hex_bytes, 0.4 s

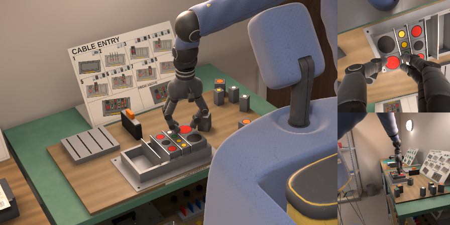R -12 982 1506, -6 100 1, -99 -5 -16, 33, tips 0 -28 176, 15 27 177, -15 28 178. Camera 1972, -3 53 85, 100 7 0

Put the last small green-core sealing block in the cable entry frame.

7E14C67D880D7B6B81C058007E480C80081C80480080E803
